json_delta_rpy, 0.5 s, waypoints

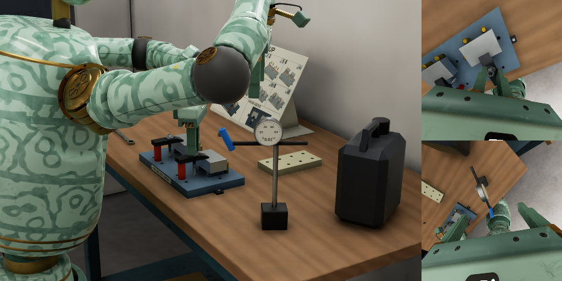R 397 -334 333, -1 0 -100, -61 -79 0, 110. L 407 -41 94, 0 0 -100, -65 -76 0, 22. Base. Camera -329 -1454 716, 45 82 -35, 87 -49 -1

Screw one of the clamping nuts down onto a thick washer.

{"right": {"position": {"x": 0.0, "y": 0.0, "z": 0.1}}, "left": {"position": {"x": 0.7, "y": 0.3, "z": 0.2}, "rotation": {"roll": -0.2, "pitch": 0.1, "yaw": -4.3}, "grip": 0.09}, "base": {"forward": -0.1, "left": -0.1, "turn_left": 0.0}}
